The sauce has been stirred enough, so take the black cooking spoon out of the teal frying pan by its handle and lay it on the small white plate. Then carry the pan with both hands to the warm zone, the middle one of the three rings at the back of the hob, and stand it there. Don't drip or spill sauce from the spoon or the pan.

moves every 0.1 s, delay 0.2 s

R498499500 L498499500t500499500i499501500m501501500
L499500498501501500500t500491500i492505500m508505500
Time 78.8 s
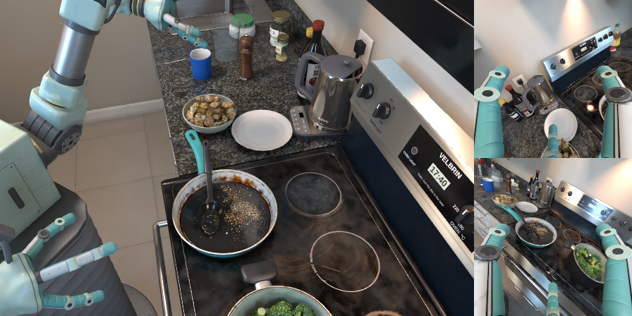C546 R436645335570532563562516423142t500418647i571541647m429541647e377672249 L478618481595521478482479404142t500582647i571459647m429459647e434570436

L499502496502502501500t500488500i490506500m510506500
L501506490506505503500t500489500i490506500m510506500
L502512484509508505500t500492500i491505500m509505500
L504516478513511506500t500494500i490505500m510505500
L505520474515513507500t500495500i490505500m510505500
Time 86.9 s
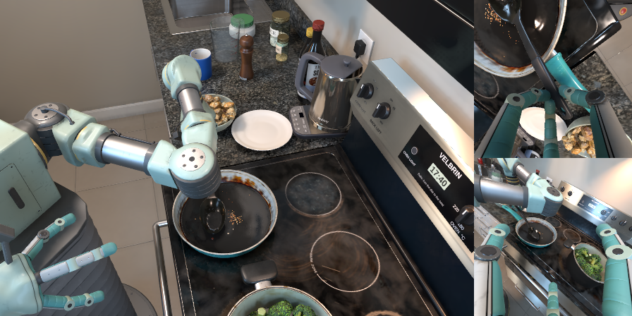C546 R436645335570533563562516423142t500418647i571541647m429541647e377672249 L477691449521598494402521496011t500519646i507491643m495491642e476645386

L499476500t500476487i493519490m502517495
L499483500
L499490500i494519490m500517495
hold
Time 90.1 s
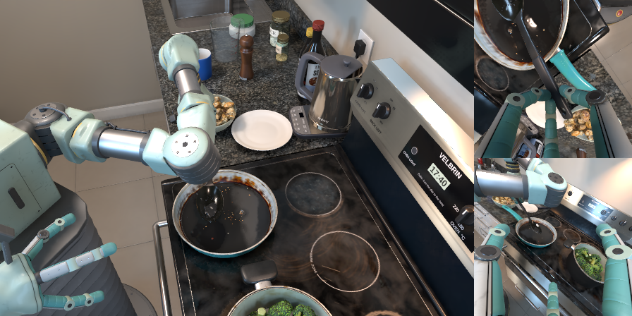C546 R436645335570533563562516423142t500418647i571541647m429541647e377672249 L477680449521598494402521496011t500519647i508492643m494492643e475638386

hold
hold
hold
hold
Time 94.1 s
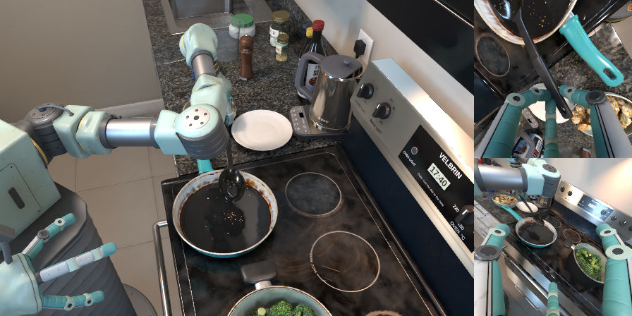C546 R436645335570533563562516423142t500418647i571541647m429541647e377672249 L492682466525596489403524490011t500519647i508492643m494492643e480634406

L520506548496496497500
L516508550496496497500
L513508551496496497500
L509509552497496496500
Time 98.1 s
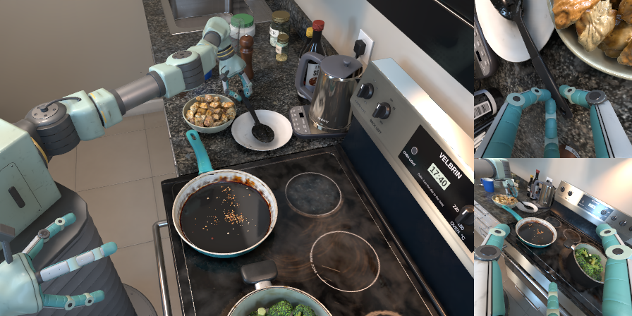C546 R436645335570533563562516423142t500418647i571541647m429541647e376673249 L504711532538590478410530470011t500519647i508492643m494492643e462650478

hold
hold
hold
hold
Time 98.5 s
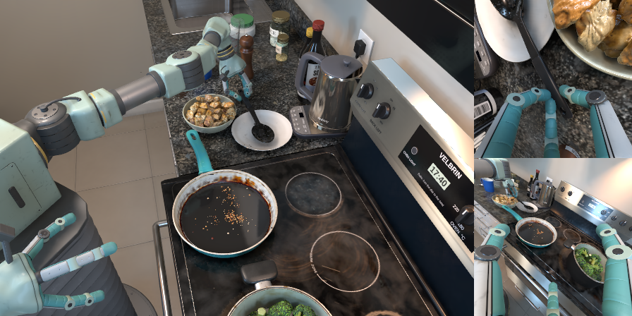C546 R436645335570533563562516423142t500418647i571541647m429541647e376673249 L504711532538590478410530470011t500519647i508492643m494492643e462650478

hold
hold
hold
hold
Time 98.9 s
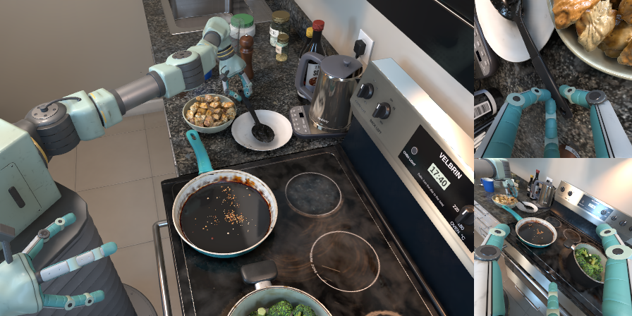C546 R436645335570533563562516423142t500418647i571541647m429541647e376673249 L504711532538590478410530470011t500519647i508492643m494492643e462650478

hold
hold
hold
hold
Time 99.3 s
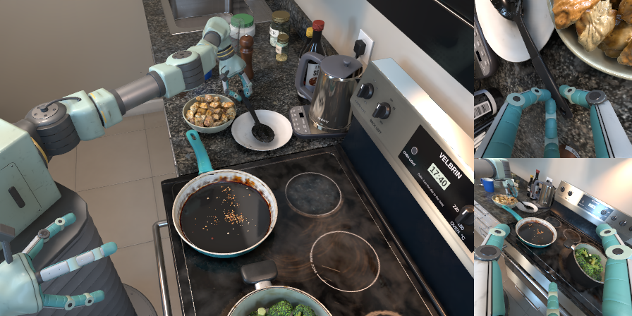C546 R436645335570533563562516423142t500418647i571541647m429541647e376673249 L504711532538590478410530470011t500519647i508492643m494492643e462650478

hold
hold
hold
hold
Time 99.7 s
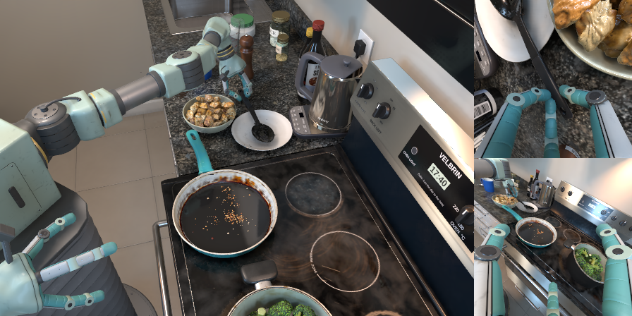C546 R436645335570533563562516423142t500418647i571541647m429541647e376673249 L504711532538590478410530470011t500519647i508492643m494492643e462650478

hold
hold
hold
hold
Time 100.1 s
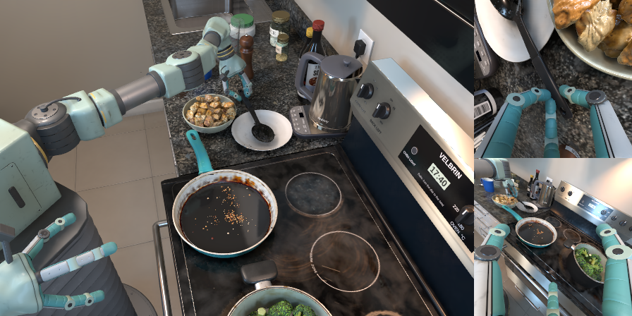C546 R436645335570533563562516423142t500418647i571541647m429541647e376673249 L504711532538590478410530470011t500519647i508492643m494492643e462650478

hold
hold
hold
hold
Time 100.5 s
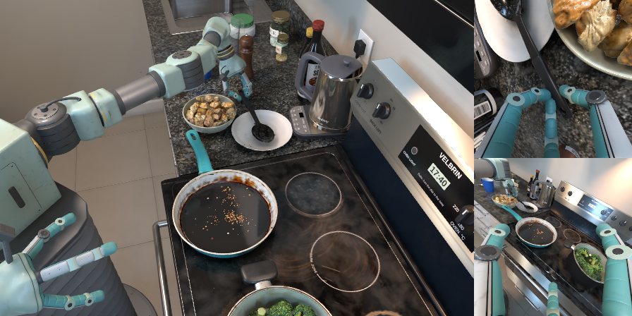C546 R436645335570533563562516423142t500418647i571541647m429541647e376673249 L504711532538590478410530470011t500519647i508492643m494492643e462650478

hold
hold
hold
hold
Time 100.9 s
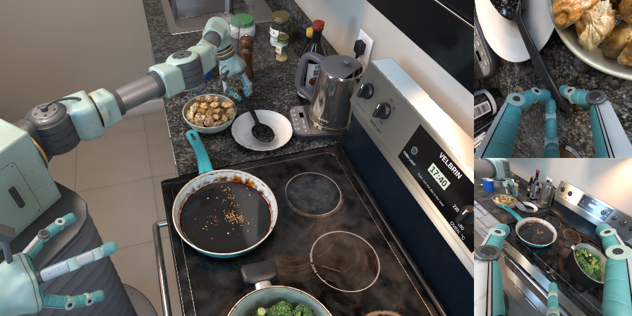C546 R436645335570533563562516423142t500418647i571541647m429541647e376673249 L504711532538590478410530470011t500519647i508492643m494492643e462650478

hold
hold
hold
hold
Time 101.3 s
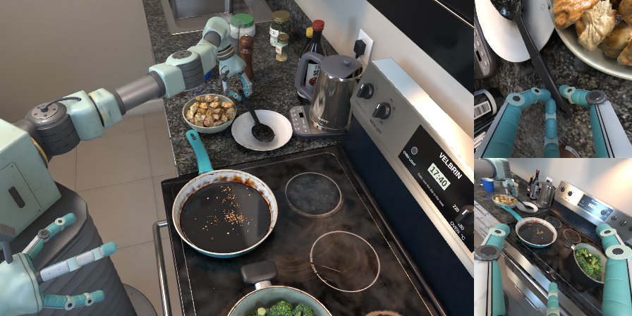C546 R436645335570533563562516423142t500418647i571541647m429541647e376673249 L504711532538590478410530470011t500519647i508492643m494492643e462650478

hold
hold
hold
hold
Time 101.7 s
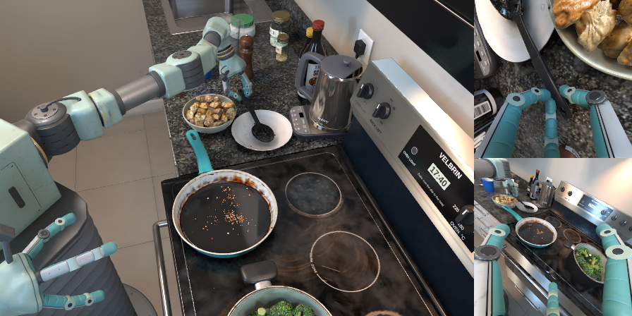C546 R436645335570533563562516423142t500418647i571541647m429541647e376673249 L504711532538590478410530470011t500519647i508492643m494492643e462650478

hold
hold
hold
hold
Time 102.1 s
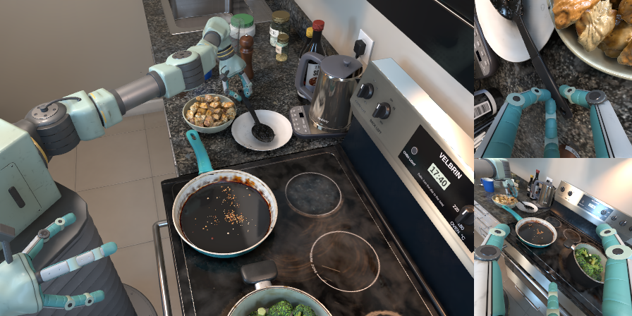C546 R436645335570533563562516423142t500418647i571541647m429541647e376673249 L504711532538590478410530470011t500519647i508492643m494492643e462650478

hold
hold
hold
hold
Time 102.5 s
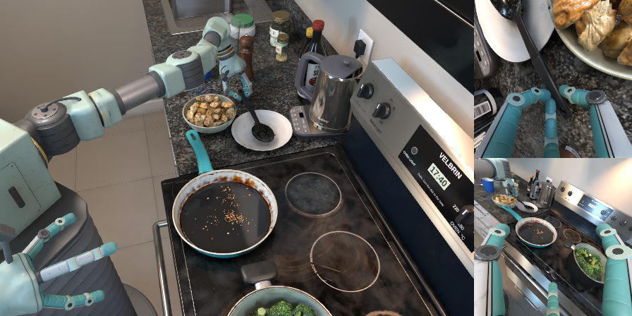C546 R436645335570533563562516423142t500418647i571541647m429541647e376673249 L504711532538590478410530470011t500519647i508492643m494492643e462650478

hold
hold
hold
hold
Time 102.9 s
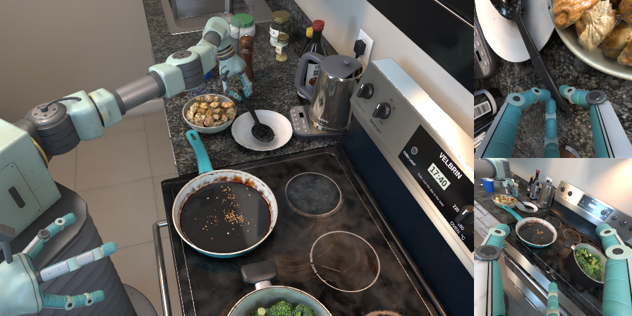C546 R436645335570533563562516423142t500418647i571541647m429541647e376673249 L504711532538590478410530470011t500519647i508492643m494492643e462650478

hold
hold
hold
hold
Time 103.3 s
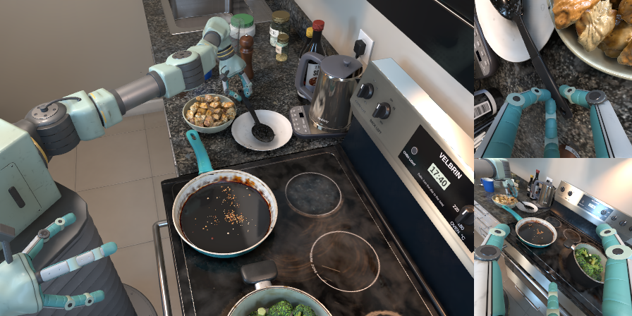C546 R436645335570533563562516423142t500418647i571541647m429541647e376673249 L504711532538590478410530470011t500519647i508492643m494492643e462650478

hold
hold
hold
Rt500507500i494496500m506496500 Lt500485493i498511496m501506499
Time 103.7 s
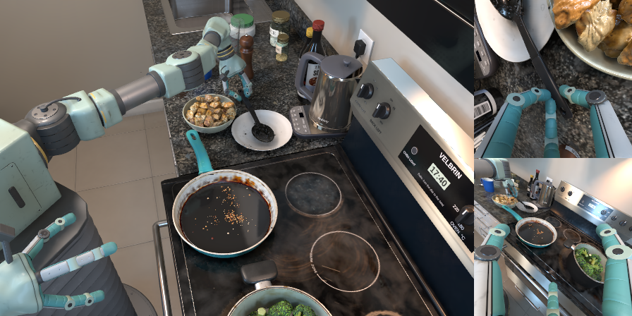C546 R436645335570533563562516423142t500418647i571541647m429541647e376673249 L504711532538590478410530470011t500519647i508492643m494492643e462650478

Rt500512500i490494500m510494500 Lt500499500i500501500m500501500
Rt500511500i490494500m510494500 L499497499t500501500i501499500m499500500
Rt500509499i491495499m509495499 Lt500503500i502499500m497500500
Rt500506500i491495500m509495500 Lt500503499i503498500m496499500
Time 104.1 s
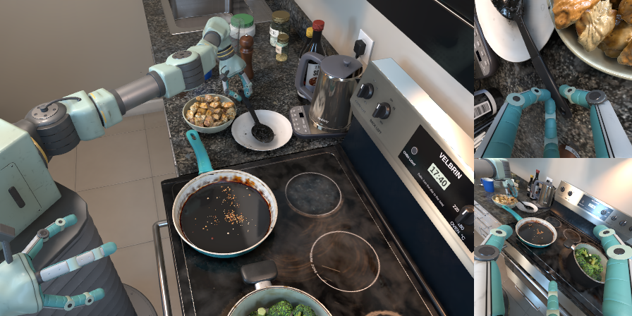C546 R436645335570533563562516423129t500427647i563536647m437536647e376673249 L504711532538590478410530470013t500521647i508491644m494490643e462650478

Rt500505500i490495500m510495500 Lt500506499i509496501m490496501
Rt500506500i490494500m510494500 Lt500511500i515494502m484494503
Rt500507500i490494500m510494500 Lt500508500i515495502m484495503
Rt500508500i490494500m510494500 Li511496502
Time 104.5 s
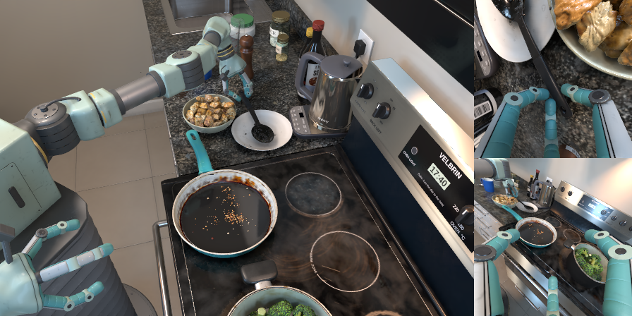C546 R436645335570533563562516423108t500435647i552530647m448530647e377673249 L504711532538590477410530470024t500526646i513489644m488488643e462649478

Rt500508500i490494500m510494500 Li506498501m493498501
Rt500508500i490494500m510494500
Rt500508500i491495500m509495500 Li502500500
Rt500509500i495498500m505498500
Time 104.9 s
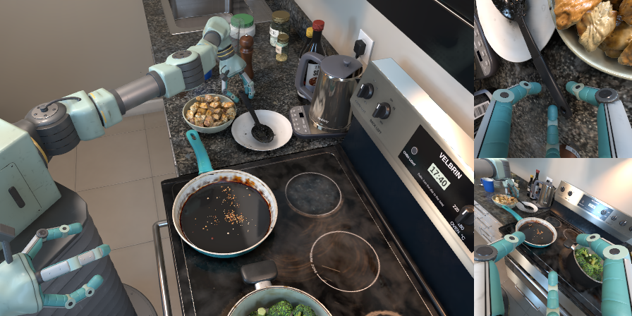C546 R436645335570533563562516423083t500445647i541523647m459523647e377673249 L504711532538590477410530470046t500532646i526484646m474484646e462649478

Rt500511500i496498500m504498500
Rt500508500i499499500m501499500
Rt500505499i490494498m510494498
Rt500502500i499499500m501499500
